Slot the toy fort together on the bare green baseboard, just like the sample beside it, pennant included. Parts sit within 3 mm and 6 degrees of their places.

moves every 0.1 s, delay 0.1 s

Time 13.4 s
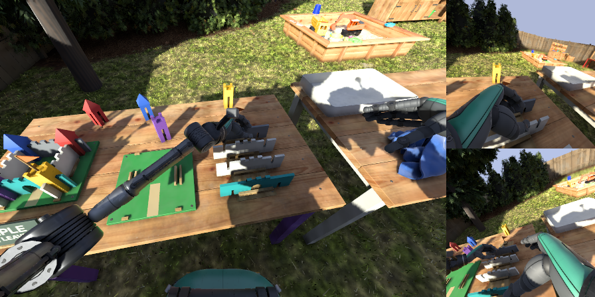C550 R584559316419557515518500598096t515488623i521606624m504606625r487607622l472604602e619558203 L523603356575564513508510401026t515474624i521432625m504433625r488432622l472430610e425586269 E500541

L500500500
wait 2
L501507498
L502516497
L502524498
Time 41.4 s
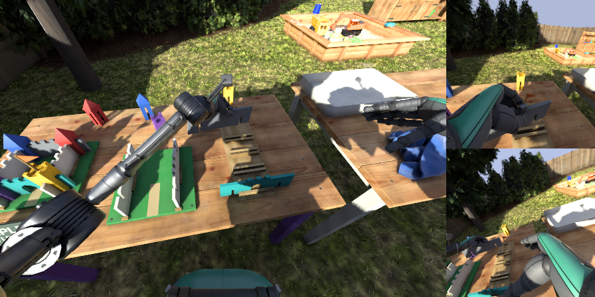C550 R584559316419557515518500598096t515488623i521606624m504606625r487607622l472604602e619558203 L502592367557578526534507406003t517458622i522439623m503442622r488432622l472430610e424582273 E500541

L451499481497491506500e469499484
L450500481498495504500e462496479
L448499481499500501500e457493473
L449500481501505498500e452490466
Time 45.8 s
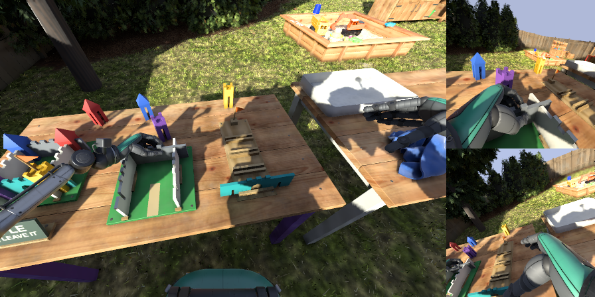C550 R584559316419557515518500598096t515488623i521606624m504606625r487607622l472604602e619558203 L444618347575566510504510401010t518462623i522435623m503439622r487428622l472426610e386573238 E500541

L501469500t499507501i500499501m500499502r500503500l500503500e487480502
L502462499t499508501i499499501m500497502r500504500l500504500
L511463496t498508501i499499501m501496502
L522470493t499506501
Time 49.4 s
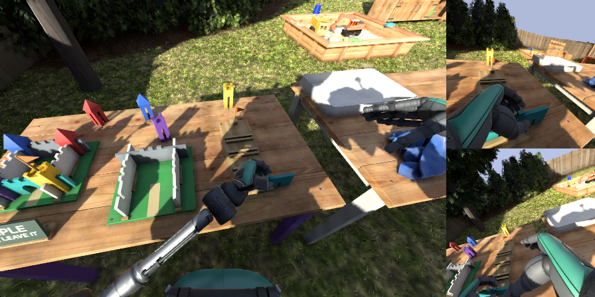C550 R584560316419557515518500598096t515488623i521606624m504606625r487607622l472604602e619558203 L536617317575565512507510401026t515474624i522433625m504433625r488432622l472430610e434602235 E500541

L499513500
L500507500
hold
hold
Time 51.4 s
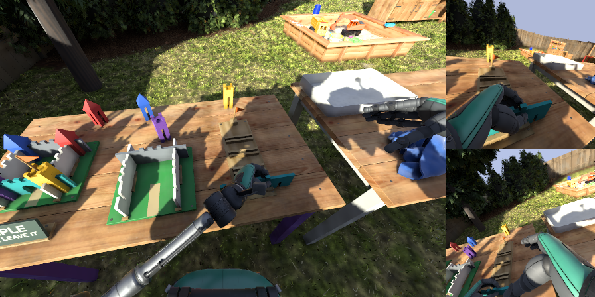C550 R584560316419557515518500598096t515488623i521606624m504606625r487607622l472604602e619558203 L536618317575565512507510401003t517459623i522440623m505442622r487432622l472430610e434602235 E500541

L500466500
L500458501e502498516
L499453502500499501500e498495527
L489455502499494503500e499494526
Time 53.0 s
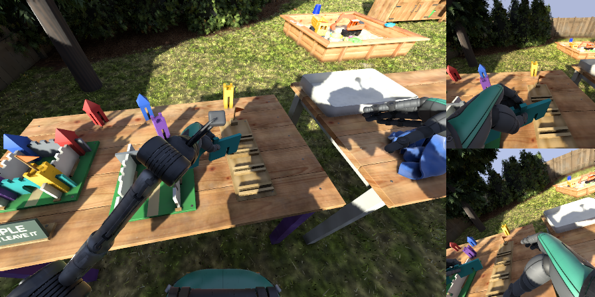C550 R584560316419557515518500598096t515488623i521606624m504606625r487607622l472604602e619558203 L489588328553580527539506408003t518459623i522440623m505443622r488432622l472430610e415595242 E500541

L448499501503509495500e449477465
L448499496503510494500
L448500492503511493500
L449500488503511493500
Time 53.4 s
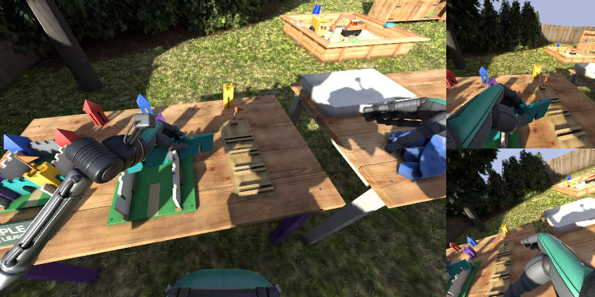C550 R584560316419557515518500598096t515488623i521606624m504606625r487607622l472604602e619558203 L467588328563575522526507404003t518459623i522440623m505443622r488432622l472430610e394583226 E500541

L452501485503511493500e469460457
L463504480503511493500e483470460
L475509476503509494500e496482463
L492513472502505496500e507494465
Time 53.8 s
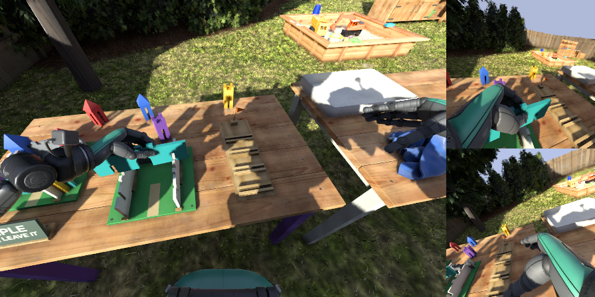C550 R584560316419557515518500598096t515488623i521606624m504606625r487607622l472604602e619558203 L449589320573567514511509401003t518459623i522440623m505443622r487432622l472430610e385570208 E500541

L507515471501502498500e512500469
L512514477
L509512485
L504508492
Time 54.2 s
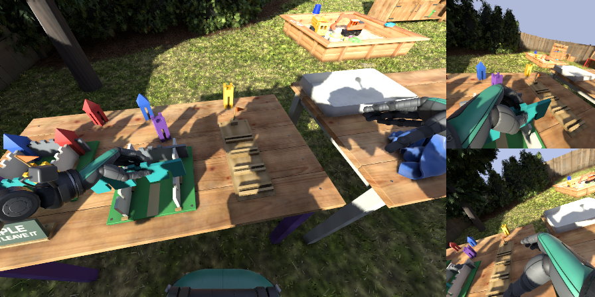C550 R584559316419557515518500598096t515488623i521606624m504606625r487607622l472604602e619558204 L451595309575565513508511401003t518459623i522440623m505443622r487432622l472430610e390570198 E500541

L502504497
hold
hold
hold
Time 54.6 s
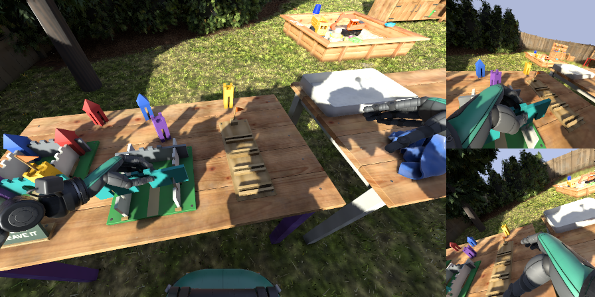C550 R584559316419557515518500598096t515488623i521606624m504606625r487607622l472604602e619558203 L452597308575565513508510401003t518459623i522440623m505443622r487432622l472430610e390570197 E500541

hold
hold
L499503500501503501500
L498506500501505502500
L498509501501504502500
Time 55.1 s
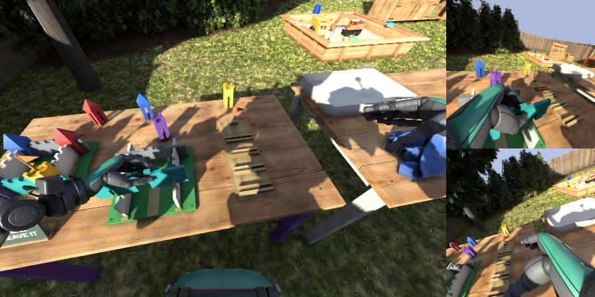C550 R584559316419557515518500598096t515488623i521606624m504606625r487607622l472604602e619558203 L451598308575565511505511401003t518459623i522440623m505443622r487432622l472430610e389569198 E500541

L498511501501502501500
L499512500
L499513500
L499516500
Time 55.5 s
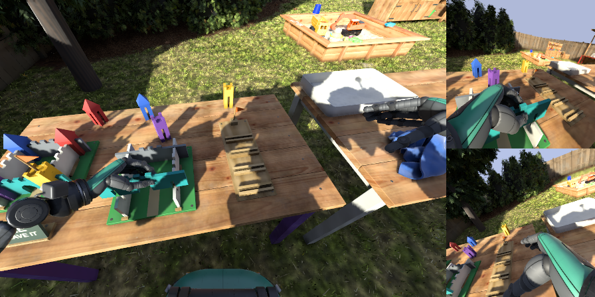C550 R584559316419557515518500598096t515488623i521606624m504606625r487607622l472604602e619558203 L451603308575566510502512401003t518459623i522440623m505443622r487432622l472430610e389570199 E500541

L499518500
L500515500
L500512500
L500511500
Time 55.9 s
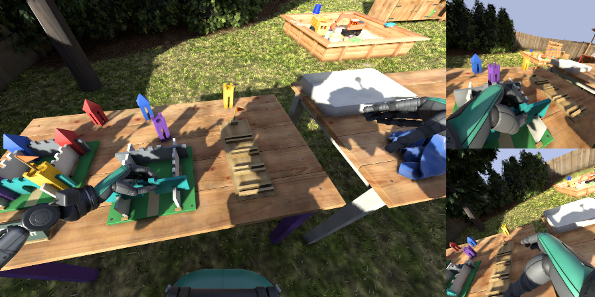C550 R584559316419557515518500598096t515488623i521606624m504606625r487607622l472604602e619558203 L451610308575566510502512401003t518459623i522440623m505443622r487432622l472430610e391572199 E500541

L499513500
L499515500
L500516500
L500513500
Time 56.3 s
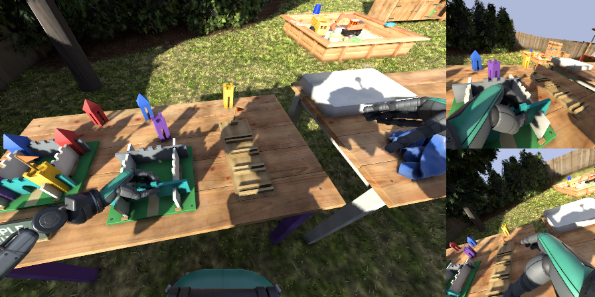C550 R584559316419557515518500598096t515488623i521606624m504606625r487607622l472604602e619558203 L451616308575566510502512401003t518459623i522440623m505443622r487432622l472430610e392574199 E500541

L499509500
L499504500
L500501500500500501500
hold
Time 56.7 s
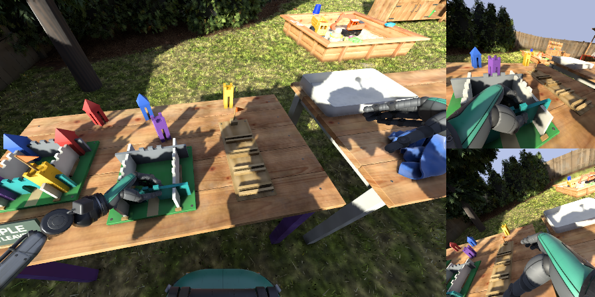C550 R584559316419557515518500598096t515488623i521606624m504606625r487607622l472604602e619558203 L451619308575566510502512401003t518459623i522440623m505443622r487432622l472430610e393575200 E500541

hold
L500501500t501484493i499509497m500507497
Lt500494498i500503499m500502499
Lt500501500i500499500m500499500r500499500l500499500
Lt500501500i500499500m500499500r500498500l500498500
L500500500t500502500i500498500m500498500r500497500l500497500
L500497500t500502500i500498500m500498500r500497500l500497500
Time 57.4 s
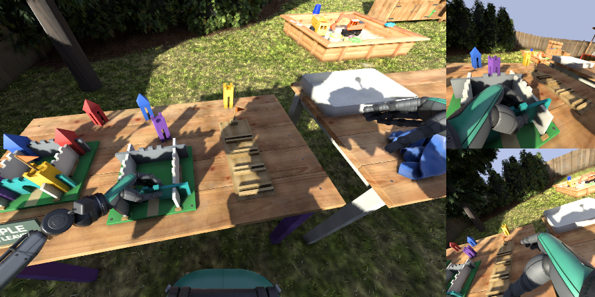C550 R584559316419557515518500598096t515488623i521606624m504606625r487607622l472604602e619558203 L451619308574566510502512401007t518462623i521438624m505441622r487430622l472429610e393575200 E500541

L500488500t499508500i500494500m500494500r500495500l500494500
L500478499t498517501i500487501m500487502r500490500l500490500
L501467499t498522501i500481501m500483502r500487500l500487500
L501461501500500499500t498522501i500480501m500482502r500485500l501488499
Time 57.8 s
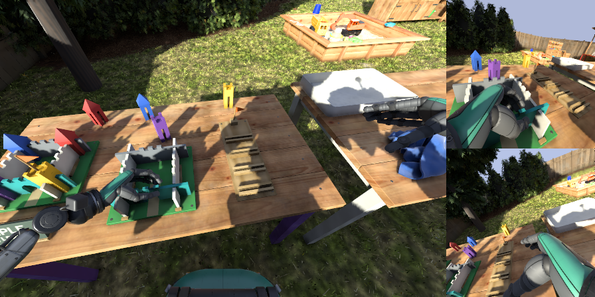C550 R584559316419557515518500598096t515488623i521606624m504606625r487607622l472604602e619558203 L451611308574567510502512401034t517476624i522425625m505429624r487421622l472418610e390572199 E500541

L497463511499498499500t499515500m500486501l501494499
L491469524499495499500i499495500r500496500l500497500
L486480537499491498500t499504500i499501500r500501500l499500500
L483491545498489497500r500503500l500501500
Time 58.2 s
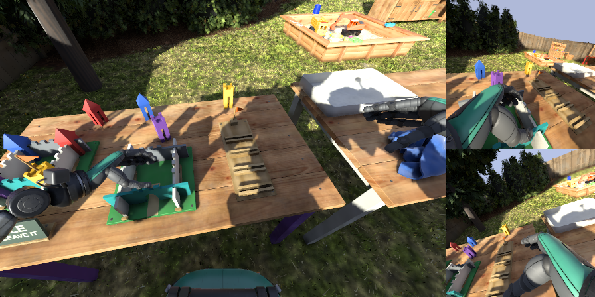C550 R584559316419557515518500598096t515488623i521606624m504606625r487607622l472604602e619558204 L447598317574565515510511401061t516491624i521413625m504415625r487412622l472411609e387571206 E500541

L482495548498488497500l500501500
L481496548498488498500
L481497548498488498500
L481497549498487498500
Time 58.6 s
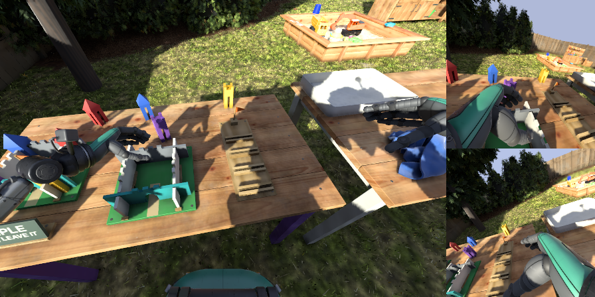C550 R584559316420557515518500598096t515488623i521606624m504606625r487607622l472604602e619558203 L440596338573563525527507404062t515492624i521415625m504415625r487414622l472412609e387575222 E500541

L481497549498487498500
L481497549498487498500
L481498548498488498500
L482501547498488498500
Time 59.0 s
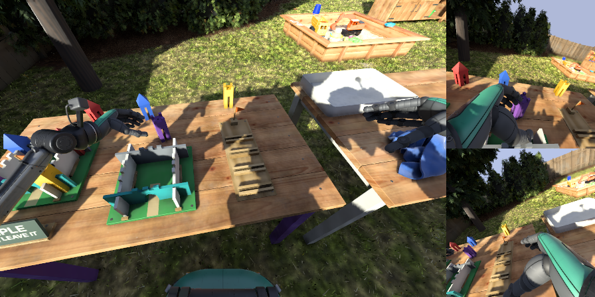C550 R584559316420558515518500598096t515488623i521606624m504606625r487607622l472604602e619558203 L432595360570562535544502410062t515492624i521415625m504415625r487414622l472412609e392580238 E500541

L485509540498489499500
L489517531499492499500
L494521517499495500500
L498520506
